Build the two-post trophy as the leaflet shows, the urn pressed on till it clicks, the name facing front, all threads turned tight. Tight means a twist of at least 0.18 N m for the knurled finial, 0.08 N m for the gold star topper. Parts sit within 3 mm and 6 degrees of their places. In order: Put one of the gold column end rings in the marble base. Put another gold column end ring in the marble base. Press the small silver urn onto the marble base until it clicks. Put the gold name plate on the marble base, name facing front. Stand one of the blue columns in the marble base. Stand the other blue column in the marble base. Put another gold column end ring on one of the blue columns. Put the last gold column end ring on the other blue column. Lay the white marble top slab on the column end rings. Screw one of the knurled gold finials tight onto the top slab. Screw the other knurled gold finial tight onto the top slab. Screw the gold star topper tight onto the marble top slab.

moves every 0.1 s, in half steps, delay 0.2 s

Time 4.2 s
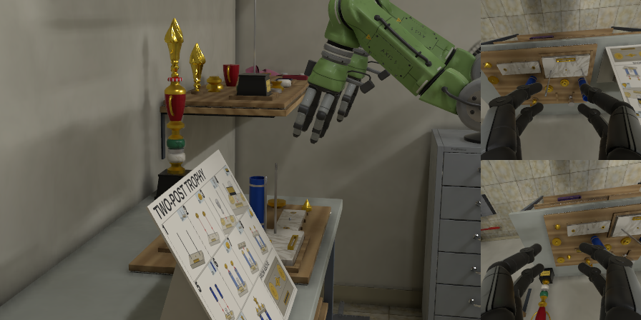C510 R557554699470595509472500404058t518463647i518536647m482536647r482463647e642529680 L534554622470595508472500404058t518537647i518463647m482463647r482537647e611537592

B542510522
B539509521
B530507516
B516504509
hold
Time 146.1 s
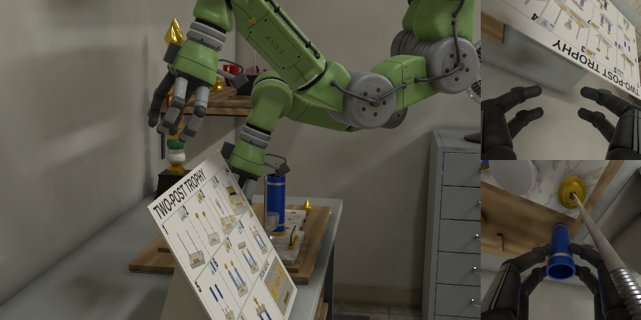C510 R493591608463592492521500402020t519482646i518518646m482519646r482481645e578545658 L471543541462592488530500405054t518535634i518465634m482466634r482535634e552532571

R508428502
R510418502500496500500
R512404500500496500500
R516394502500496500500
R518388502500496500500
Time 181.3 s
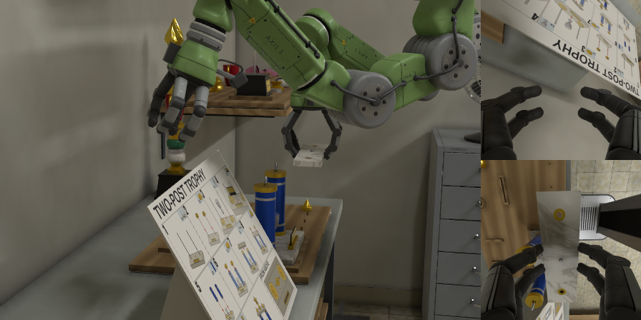C510 R536568632501600501598499480050t518467646i518533646m482533646r482467646e595532672 L471543541462592488530500405054t518535634i518465634m482466634r482535634e552532571

R435496460
R436496486
R448494501
R460494507
R480496506
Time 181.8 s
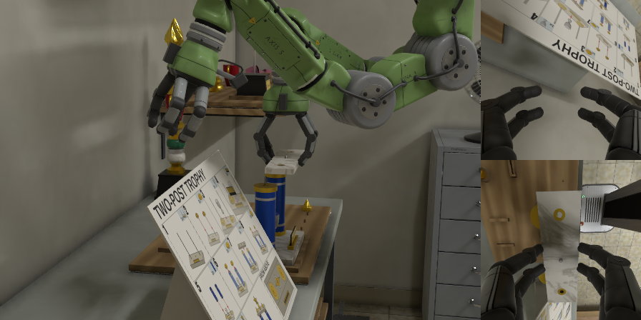C510 R520568622501600501598499480050t518467646i518533646m482533646r482467646e580531662 L471543541462592488530500405054t518535634i518465634m482466634r482535634e552532571

hold
hold
R502496500
hold
hold
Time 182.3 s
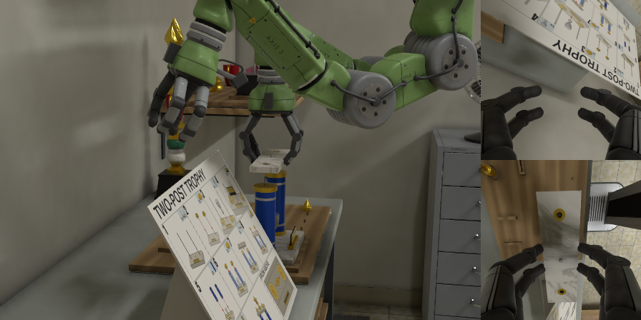C510 R517568623501600500598499480050t518467646i518533646m482533646r482467646e578531662 L471543541461592488530500405054t518535634i518465634m482466634r482535634e553532571

hold
R502506504
R502514506
R502518504
R500516502e500508502
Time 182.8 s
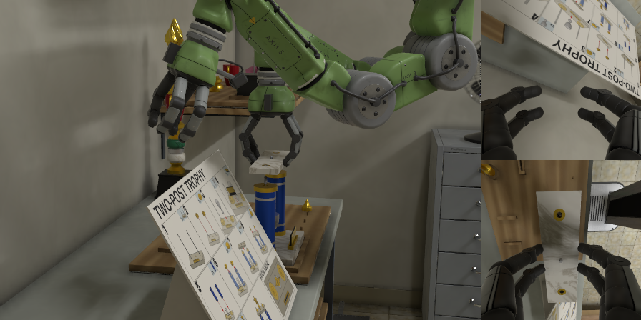C510 R517570623501600500598499480050t518467646i518533646m482533646r482467646e578532662 L471543541462592488530500405054t518535634i518465634m482466634r482535634e552532571

R502516502e502504502
R502514502e502504504
R504514502e502504502
R504512502e502502502
R502506502e502502502
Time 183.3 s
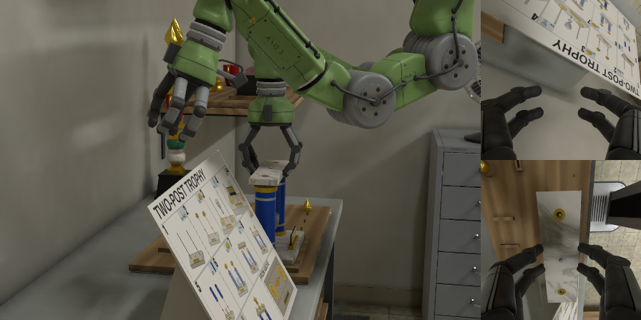C510 R517575623501600500598499480050t518467646i518533646m482533646r482467646e579534663 L471543541462592488530500405054t518535634i518465634m482466634r482535634e552532571

R502500502e498500500
Re498500500
hold
R502502502t500513497i500481496m500480495r500519496
Rt500505499i500493499m500493499r500507499
Rt500499500i500501500m500501500r500499500
Rt500499500i500501500m500501500r500499500
Rt500498500i500502500m500501500r500498500
Rt500498500i500502500m500502500r500498500
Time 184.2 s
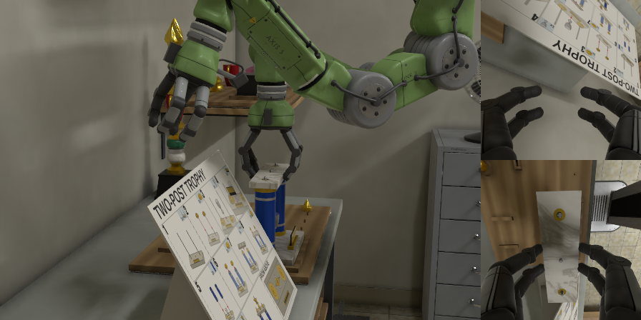C510 R516576623500600500598500480054t518465646i518535646m482535646r482465646e579534663 L471543541462592488530500405054t518535634i518465634m482466634r482535634e552532571

Rt500494500i500506500m500506500r500494500
Rm500507500
Rm500504500
hold
hold
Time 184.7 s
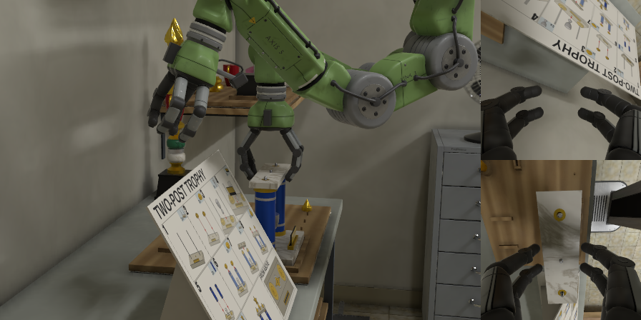C510 R516576623500600500598500480066t518459646i518541646m482541646r482459646e579535663 L471543541462592488530500405054t518535634i518465634m482466634r482535634e552532571

hold
R502482500
R502466502
R500458512498504502500
R499458526496506500500
R493468550494512500500
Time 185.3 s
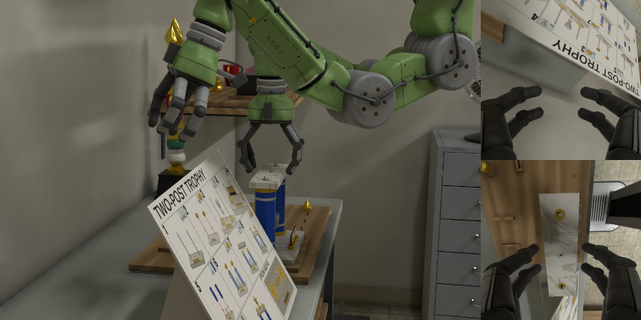C510 R516569625500600499598500478066t518459646i518541646m482541646r482459646e579532663 L471543541462592488530500405054t518535634i518465634m482466634r482535634e552532571

R490484566492516502500
R493494548
hold
hold
Re508476504
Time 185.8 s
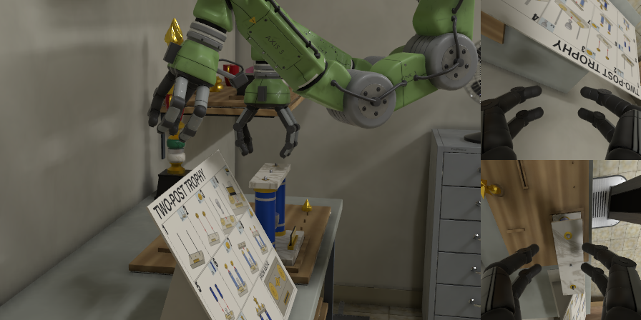C510 R514566635499600495596500471066t518459646i518541646m482541646r482459646e581531668 L471543541462592488530500405054t518535634i518465634m482466634r482535634e552532571

hold
hold
Rt500498501i500502501m500502501r500498501
Rt500490502i500510502m500510502r500490502
Rt500480502i500521502m500521502r500479502
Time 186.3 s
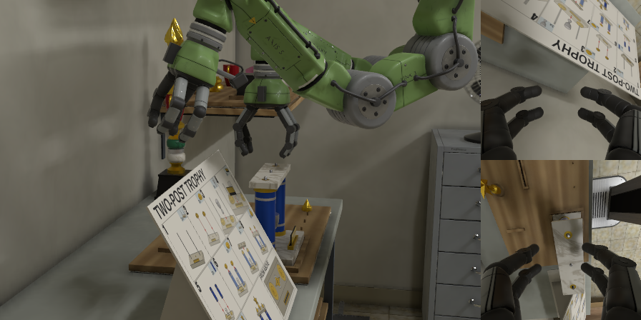C510 R514566634499600495596500471067t518459647i518541647m482541646r482459646e581531668 L471543541462592488530500405054t518535634i518465634m482466634r482535634e552532571

Rt500474500i500527500m500527500r500474500
Rt500479499i500524498m500524498r500476498
hold
Rt500492499
Rt500495499
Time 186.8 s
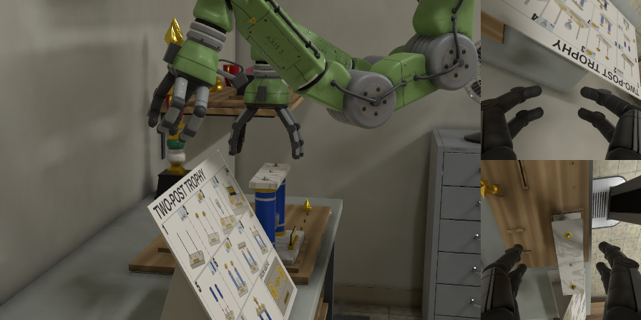C510 R514566634499600495596500471126t518429647i518572647m482572647r482428647e581531668 L471543541462592488530500405054t518535634i518465634m482466634r482535634e552532571

Rt500498499
R498502508498504500500t500512500i500495500m500494500r500506500
R491506520496508502500t500513500i500489500m500489500r500512500
R483510530496510502500t500512500i500488500m500488500r500512500
R477512537494510502500t500507500i500489500m500489500r500511500
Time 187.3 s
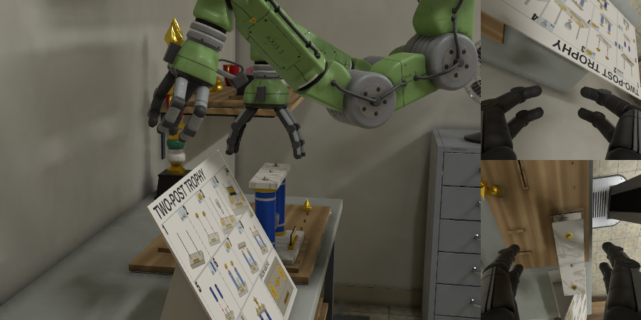C510 R513567636498600494595500468118t518435647i518569647m482568647r482432647e580532669 L471543541462592488530500405054t518535634i518465634m482466634r482535634e552532571

R473514543494514502500t500506500i500489500m500489500r500512500
R471516547494516502500i500489500m500489500r500512500
R467518551492516504500t500505500i500489500m500489500r500512500
R465520555492518506500t500506499i500489499m500489498r500512496
R463520559492520506500t500507499i500489495m500489494r500512492
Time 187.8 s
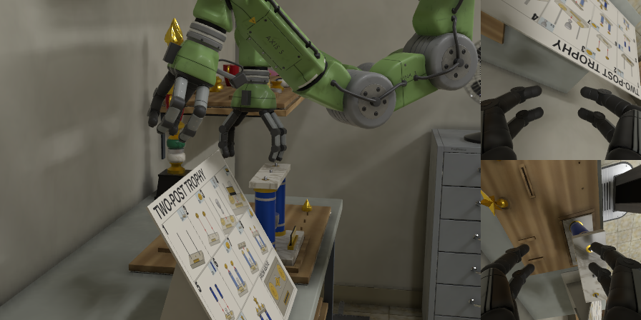C510 R505571647495599488590499456091t518444647i518551647m482551647r482450647e578536673 L471543541462592488530500405054t518535634i518465634m482466634r482535634e552532571

R464524563492520506500t500508499i500488492m500488489r500513486
R462530563494520506500t500509498i500487489m500487485r500512487
R463526561496520506500t500509495i500488488m500489489r500511491
R469526561496522504500t500509492i500488491m500491494r500503496
R474528561496522504500t500509488i500494495m500497498r500503499
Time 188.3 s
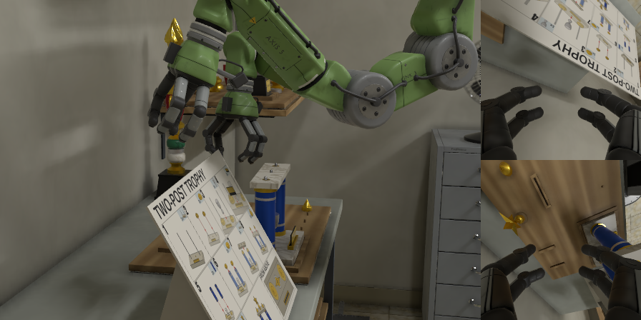C510 R494578663489598484580499441062t518457644i518535635m482531632r482470631e575541679 L471543541462592488530500405054t518535634i518465634m482466634r482535634e552532571

R476530561500522502500t500511489m500496500r500502500
R482534560502520500500t500510493i500498500m500498500r500503500
R485538560504520498500t500506499m500499500r500501500
R490540562506522496500t500498504i500493498m500494498r500506498
R494542560506522496500t500494502i500499500m500499500r500501500
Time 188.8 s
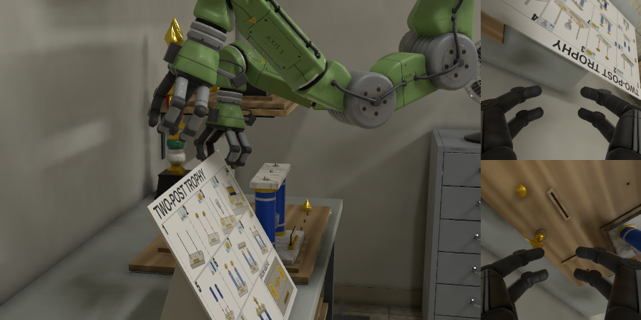C510 R488587679486598486567499426039t518472632i518527631m482526631r482474630e572542684 L471543541461592488530500405054t518535634i518465634m482466634r482535634e553532571

R495542558508520494500t500500497
R499542556508520492500t500503496i500502501m500502501r500498501
R499540556508520492500
R501540550508516492500t500502499
R503536546506514492500t500503500
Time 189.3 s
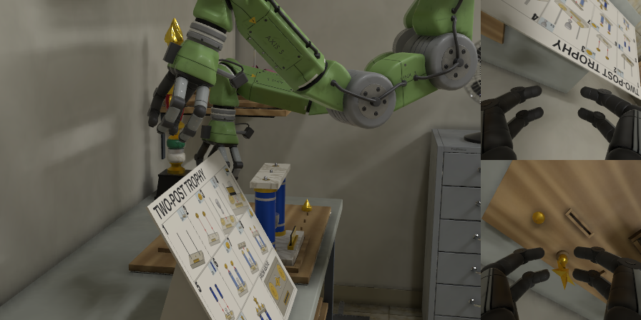C510 R486599695491599494552499415038t518471631i518526631m482525631r482475630e568542688 L471543541461592488530500405054t518535634i518465634m482466634r482535634e553532571

R503530540506514492500
R503526534506512492500
R503522528504510494500
R503518524502508496500
R502512518502506498500
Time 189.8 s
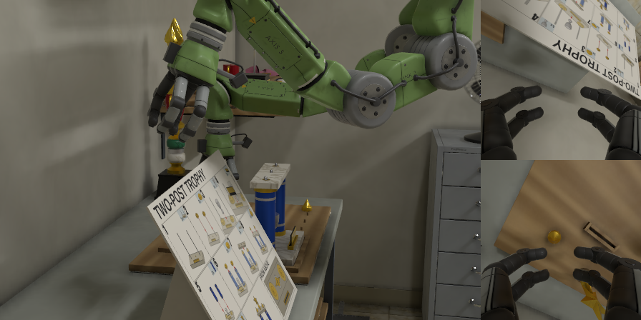C510 R487607705499600499542499409036t518474631i518526631m482525631r482475630e564540691 L471543541462592488530500405054t518535634i518465634m482466634r482535634e553532571

hold
hold
hold
hold
hold
R502516500
